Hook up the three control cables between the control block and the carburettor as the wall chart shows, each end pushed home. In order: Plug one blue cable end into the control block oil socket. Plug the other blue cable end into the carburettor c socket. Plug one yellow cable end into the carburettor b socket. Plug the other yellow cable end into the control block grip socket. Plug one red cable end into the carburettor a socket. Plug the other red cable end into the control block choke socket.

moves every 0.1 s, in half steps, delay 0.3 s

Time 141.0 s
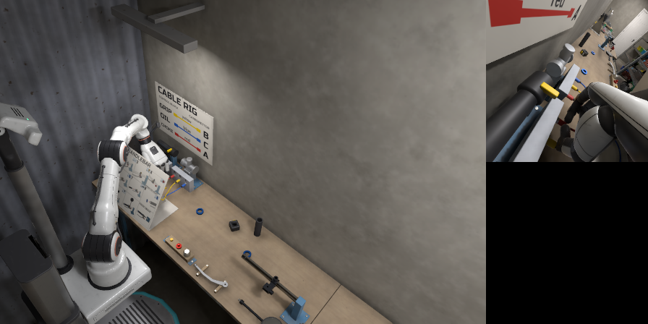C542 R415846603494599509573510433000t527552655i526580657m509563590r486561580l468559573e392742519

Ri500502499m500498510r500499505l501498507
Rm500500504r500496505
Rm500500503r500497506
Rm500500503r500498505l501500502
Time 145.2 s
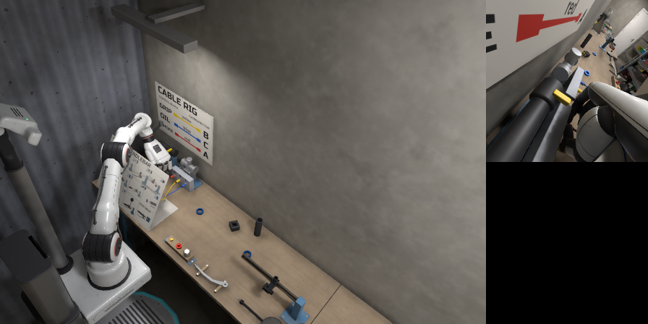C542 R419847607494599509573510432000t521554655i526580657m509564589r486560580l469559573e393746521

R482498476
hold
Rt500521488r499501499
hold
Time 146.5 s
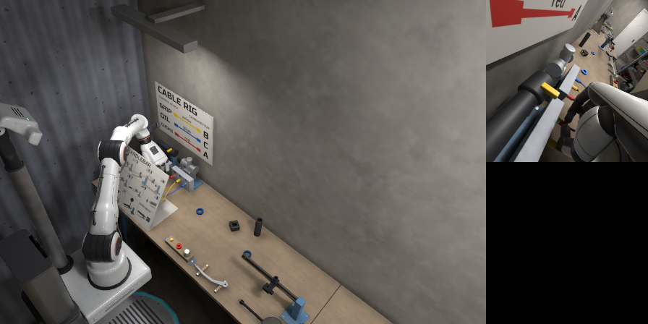C542 R415846603494599509573510433000t526553655i526580657m509564589r485561579l469559572e392742519

Rt499498499m500499508r500498505l501497508
Rm499500509r500498509l500499505
Rt499500500i500499500m499500508l500499503
Rm500499505r500499506l501500502
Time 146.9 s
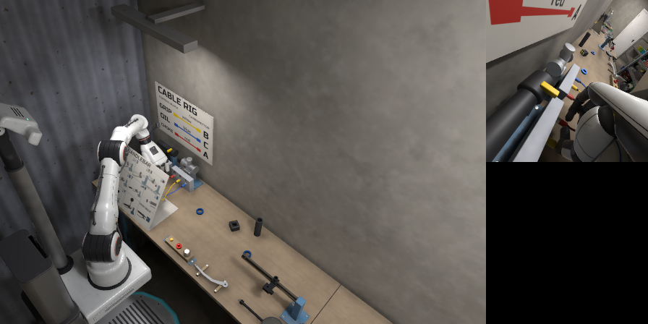C542 R415846603494599509573510433006t526547655i526586657m509563593r486559582l469558575e392742519

Rm500500503l501500502
Rm500500502r500500503l501500502
Rl500500503
Rl501499503
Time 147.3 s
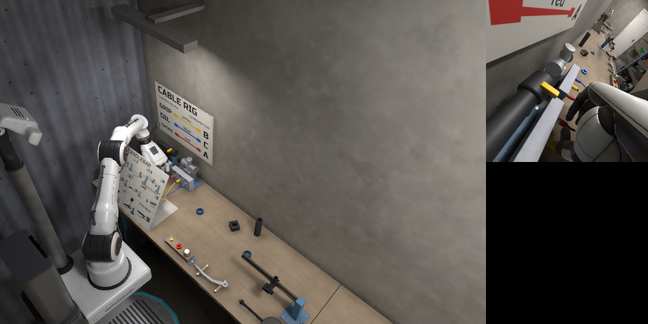C542 R415846603494599509573510433006t525547655i525586657m509562603r486557591l469556580e392742519

Rt500503499i500497499m500500499r500500499l501500501
Rt500502500i500498500m500500501r500501500l501500501
Rt500504498i500496498m500500499r500500499l500500499
Rt500500501i500499500m500500501r500500501l500500501
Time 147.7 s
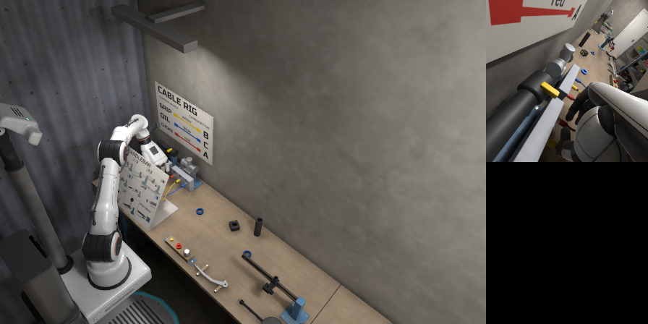C542 R415846603494599509573510433005t525547655i525586657m509562605r486557594l470555584e392742519

R496498493t500502499i500497499m500500499r500500499l500500499
R492498488t500505498i501495498m500500496r500500496l501501496
Rt500499501i500501501m500501501r500501500l501500500
Rr500500502
hold
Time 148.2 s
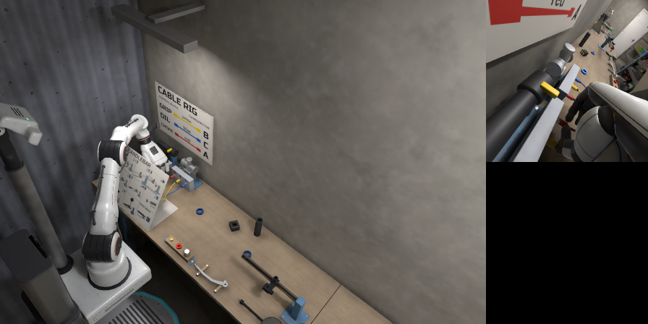C542 R415847602494599508573510433000t525551654i526583656m509561604r486557593l469556584e391742519

Rt500499500l500500501
Rt500504500i500496500
Rt500506500i501495500
Ri501494500
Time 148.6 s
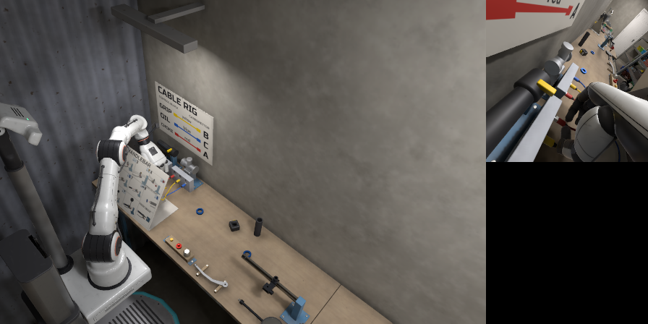C542 R414846602494599509573510433003t525549655i526584657m509562605r486557594l470556584e391741518

Rt500504500i501494500
Rt500499499i500499499
Rt501507495i501492495m500500498r500500497l500500498
Rt502515491i502486490m500499495r500500496l501500496
